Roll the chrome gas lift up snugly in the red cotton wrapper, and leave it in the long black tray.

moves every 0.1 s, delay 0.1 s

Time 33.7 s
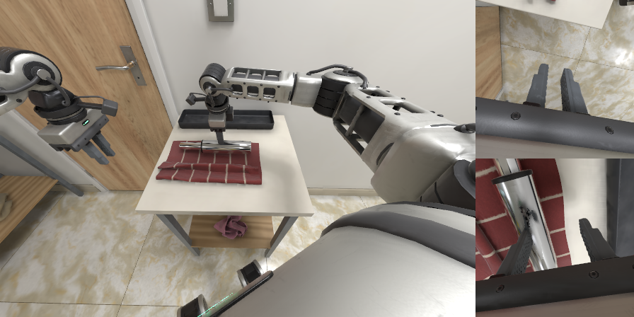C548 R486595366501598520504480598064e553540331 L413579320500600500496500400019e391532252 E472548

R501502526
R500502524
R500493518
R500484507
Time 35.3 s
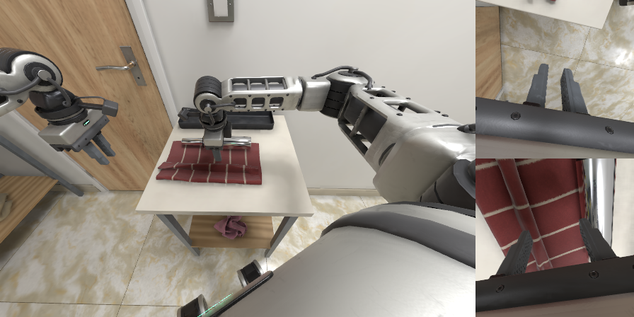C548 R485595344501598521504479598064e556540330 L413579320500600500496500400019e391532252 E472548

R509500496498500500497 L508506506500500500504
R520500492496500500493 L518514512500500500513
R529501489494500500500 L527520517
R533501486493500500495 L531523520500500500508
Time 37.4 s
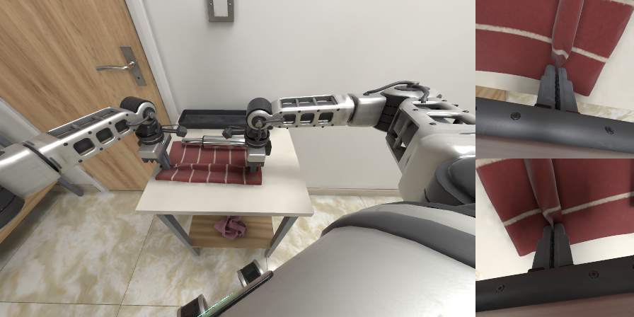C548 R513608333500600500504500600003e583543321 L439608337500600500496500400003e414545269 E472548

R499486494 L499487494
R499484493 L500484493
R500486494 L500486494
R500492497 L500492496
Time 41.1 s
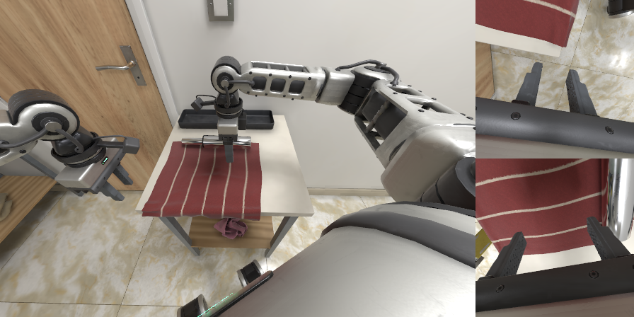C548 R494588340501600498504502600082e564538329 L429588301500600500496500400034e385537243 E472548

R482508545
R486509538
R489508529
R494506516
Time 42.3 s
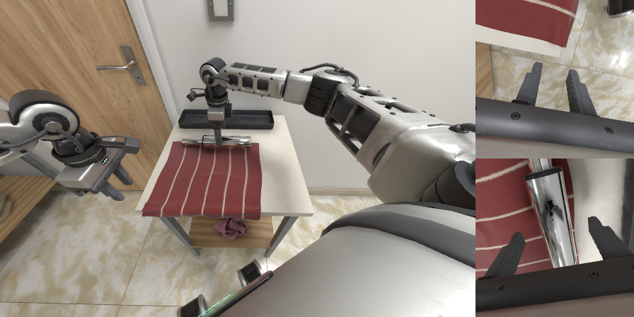C548 R484597364500600500504500600081e549541331 L429588301500600500496500400034e385537243 E472548

R500522501
R500515500
R500508500
hold
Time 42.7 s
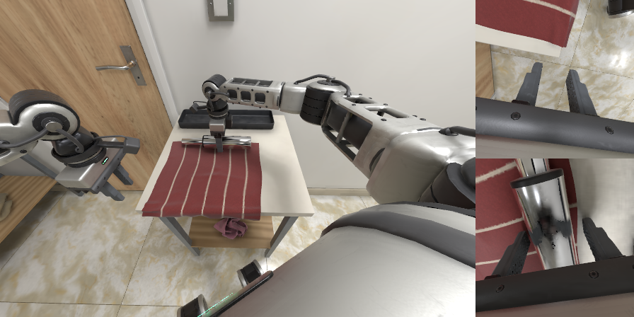C548 R484607364500600500504500600072e547545330 L429588301500600500496500400034e385537243 E472548

hold
R500499500500500500460
R500499500500500500460
R500500500500500500460
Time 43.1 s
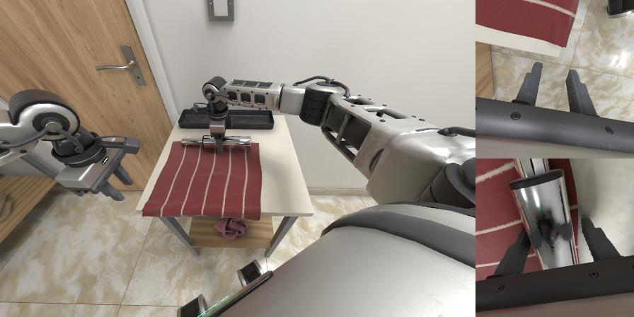C548 R484608364500600500504500600054e547545330 L429588301500600500496500400034e385537243 E472548

R500500500500500500490
R500499500501500500490
R498493500507500500490
R496488501514500500500
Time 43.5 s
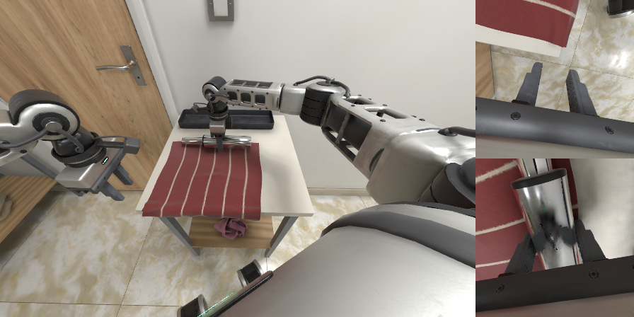C548 R484607364500600502504498600049e547545330 L429588301500600500496500400034e385537243 E472548

R494488500517500499500
R492493498517500499500
R490495496517500500500
R490495495517500500500
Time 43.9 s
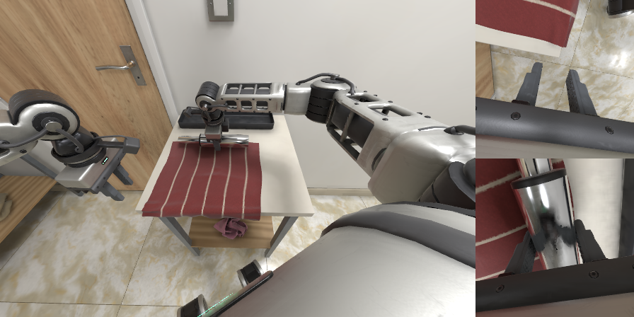C548 R481605363501596527504473596049e550543330 L429588301500600500496500400034e385537243 E472548

R491496495515500499500
R493498496512499499500
R496502498507500500500
R499506499
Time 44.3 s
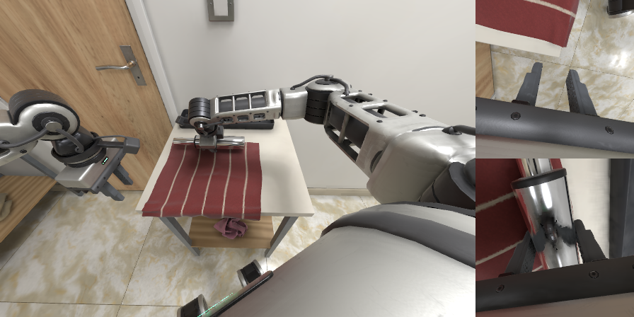C548 R478604362501589546503454589049e548544330 L429588301500600500496500400034e385537243 E472548

R501504504
R501503510
R502503517501500499500
R502503522
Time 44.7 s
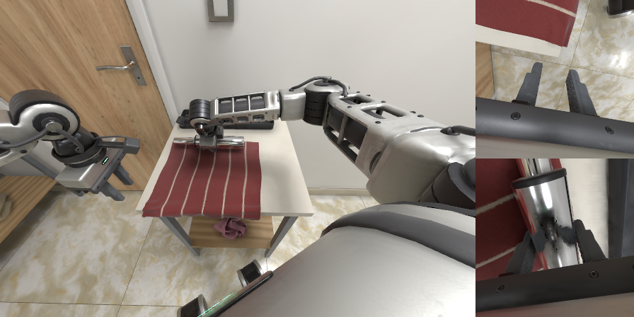C548 R477605365501589546504454589049e547544330 L429588301500600500496500400034e385537243 E472548

R502503524
R502503524
R502503521
R502503516
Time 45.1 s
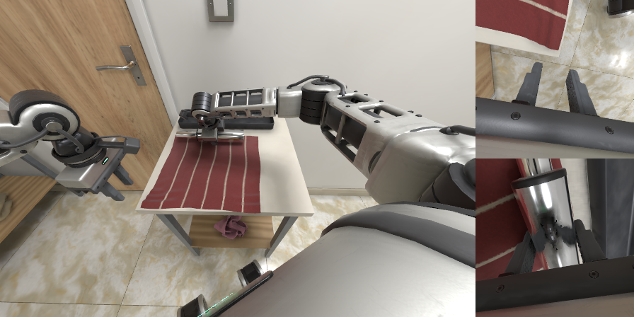C548 R478605374501589546503454588049e546544330 L429588301500600500496500400034e385537243 E472548

R502499509
R502495503500500499500
R502487497497500500500
R501480493494500501500
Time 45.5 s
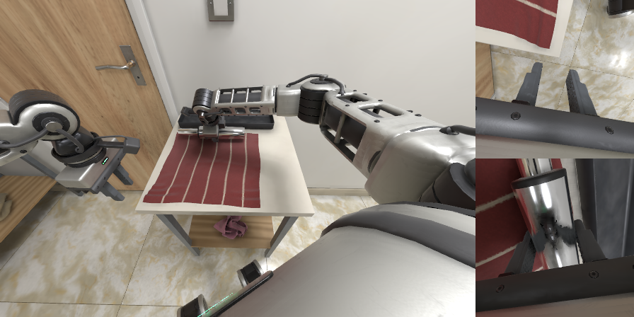C548 R479604377502589546503454589049e545543330 L429588301500600500496500400034e385537243 E472548

R500484494495500500500
hold
hold
hold
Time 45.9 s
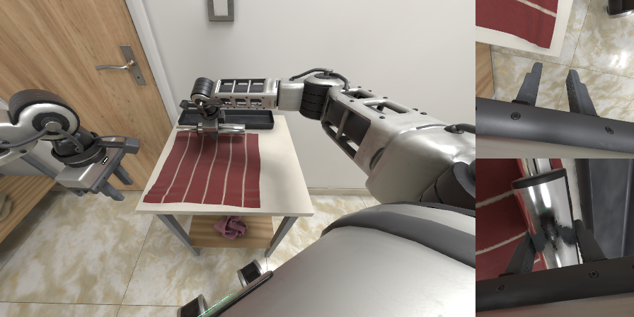C548 R479600375502592540503460591049e546541331 L429588301500600500496500400034e385537243 E472548

R502494485496500500500
R505491469491500501500
R506489455488499501500e514494501
R506490446485499500500e514496500
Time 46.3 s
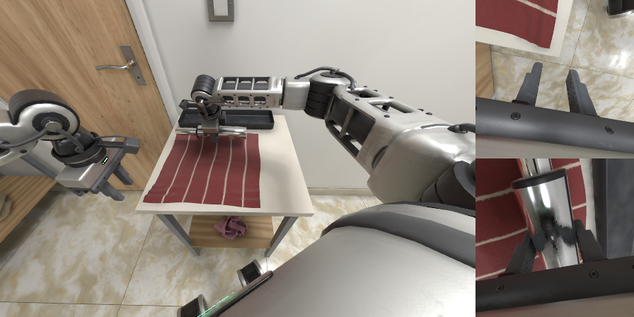C548 R480598366501595532504468595049e548541331 L429588301500600500496500400034e385537243 E472548

R505493441483500500500e509498500
R504498442483500500500
R502506451485500500500
R501513462488500500500
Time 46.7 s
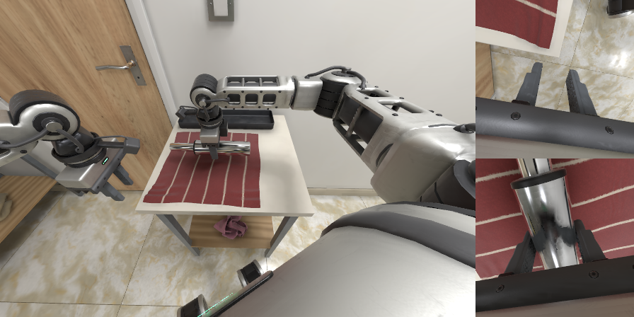C548 R482597342500600509503491600049e553540331 L429588301500600500496500400034e385537243 E472548

R501518478
R500519491498500499500
R500515497
R500508499499500500500
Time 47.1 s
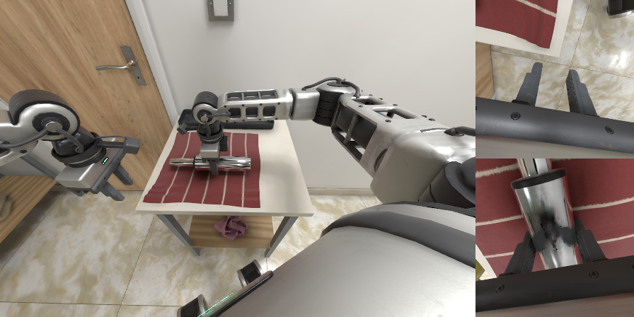C548 R482606334501600500503500600049e553545330 L429588301500600500496500400034e385537243 E472548

R500502500
hold
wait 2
R501500500500500500525
hold
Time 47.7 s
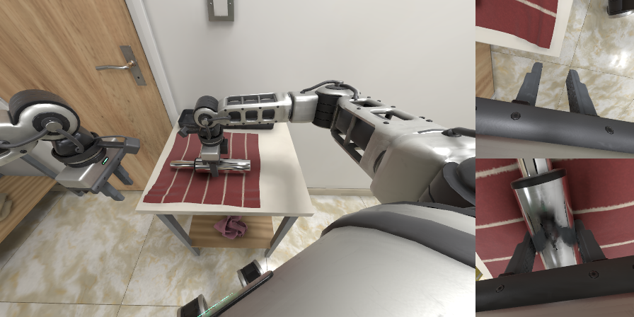C548 R482608334500600500503500600049e553546329 L429588301500600500496500400034e385537243 E472548

hold
hold
R501498500 L500501500
R504484499 L501504502
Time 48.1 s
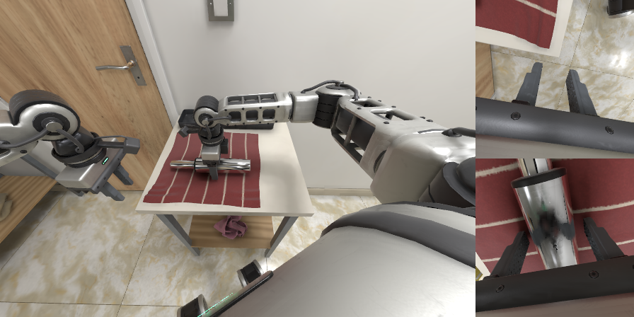C548 R482607334500600500503500600074e554546329 L429588301500600500496500400034e385537243 E472548

R509470498500500500493 L503507503
R517466492 L504510504
R525471484500500500485 L505513506
R534484475 L507517507
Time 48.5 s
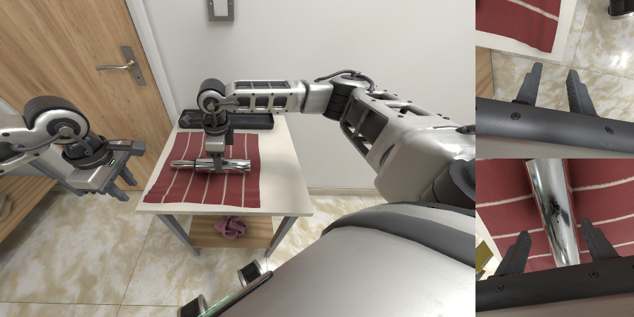C548 R488595332500600500503500600054e558542330 L430592302500600500496500400034e386539244 E472548

R540497467500500499484 L507519508
R541505465 L507519508500501500500
R538510465499500500497 L506517508
R532517468 L506516507
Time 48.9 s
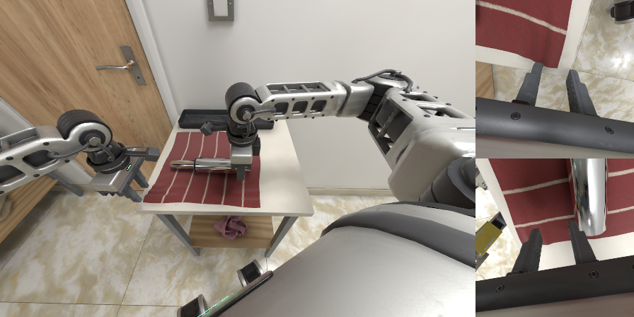C548 R504594318500600501503499600033e574540326 L433600306500600500495500400034e389542248 E472548

R525523473 L505515506
R517526478 L504511505
R511523484 L503508504
R505513492
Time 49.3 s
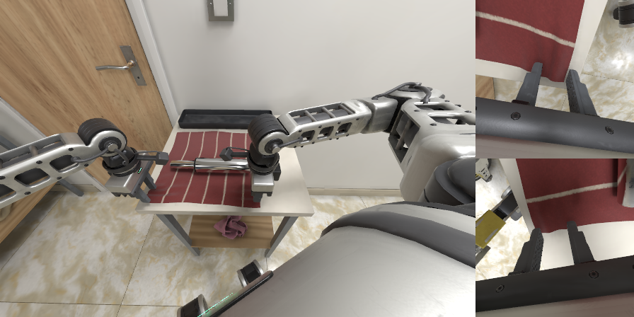C548 R514604306500600500503500600033e585543320 L435605308500600500495500400034e392545250 E472548

R501504497
hold
hold
R500505500500501500500 L500504500
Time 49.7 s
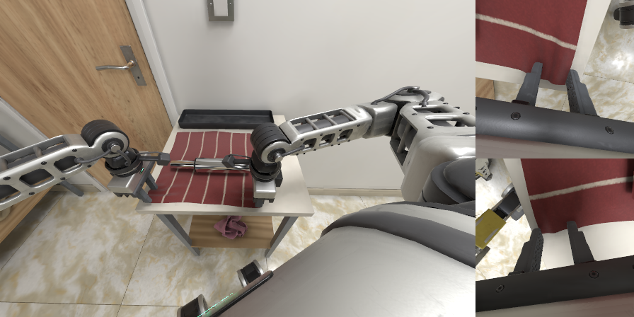C548 R515606305500600500503500600033e585545320 L435606308500600500495500400034e392546251 E472548

R500509499500502500500 L500508500
R500509499500502500500 L500509499
R500506500500501500495e499498501 L500507499500501500494
R500503499e499498501
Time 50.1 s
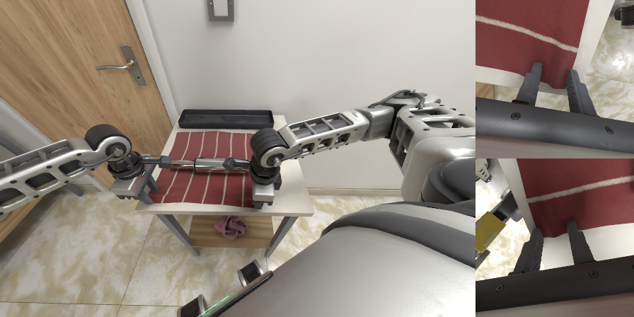C548 R515609305500600500505500600033e585546319 L435609308500600500495500400034e393547250 E472548

R500503499500500500490 L500502499500500500490
R500503495500500500490 L500502496500500500490
R501502492500500499491 L499502492500500500491
R501502489499500499491 L499502489500500500491
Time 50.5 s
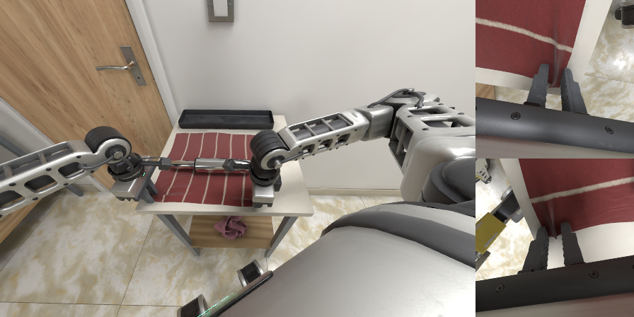C548 R515609303500600501505499600010e585546320 L435609307500600500494500400008e392547250 E472548

R500502488499500500495 L499502488500500500495
R500502487499500500495 L500502488499500500500
R500502487 L499502488
R500501487497499500500 L499501487497500500500
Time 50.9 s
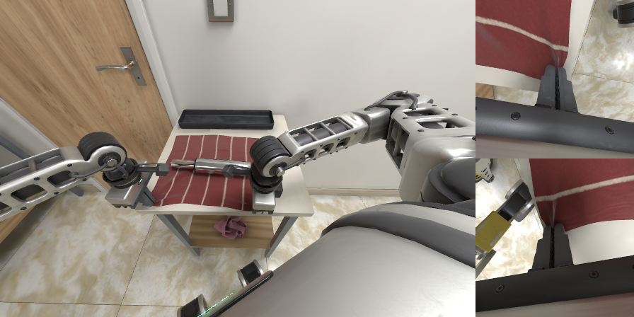C548 R515609299500600501506500600002e584547320 L435609303500600501494501400002e390548247 E472548

R500499486494499500500 L499499486494500500500
R500498487493500500500 L499498487493500501500
R500497489494500500500 L499497489494500501500
R500497491495500500500 L499497491495500500500
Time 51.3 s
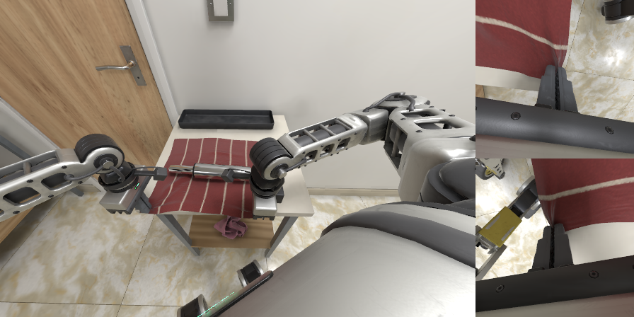C548 R514609294499600493505507600002e583548320 L435609297499600493494493400002e389547246 E472548

R500498492496500500500 L499498493496499500500
L499499496
R500500499499500500500 L500500499499500500500
L500500500
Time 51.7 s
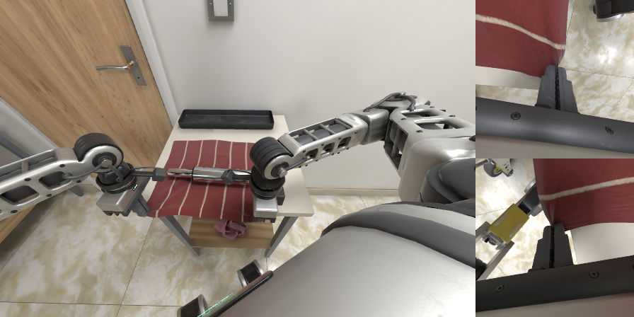C548 R514608291499599489505511599002e583548320 L435608295499599489495489401002e389547246 E472548

R500500500
R500499500 L500499500
R500492503 L500492503
R500485507 L500483508
R501479510 L500476511
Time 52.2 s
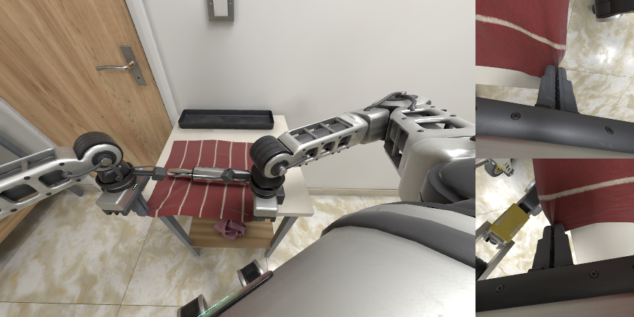C548 R514607292499599488505512599002e583547320 L435607295500599488495488401002e389546246 E472548

R501474513 L501472513
R501470519 L501467520
R501469526 L501466528
R502472532501500500500 L502469535502500500500
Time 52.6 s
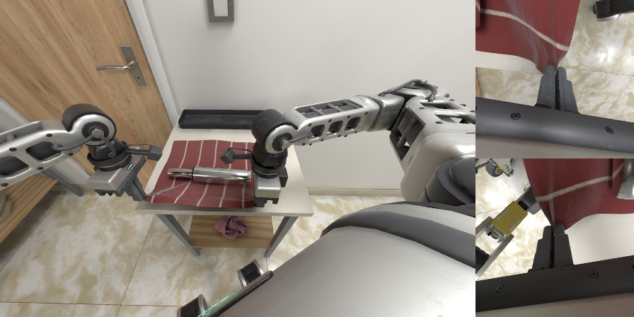C548 R515595298499599489505512599002e586541320 L435594302500599488495488401002e391540251 E472548

R502478537503500499500 L503476540504500500500
R502488540505500499500 L502486545506500500500
R502498542507500500500e501494499 L502497547508500500500
R502510540507500500500e501498499 L502511545507500500500
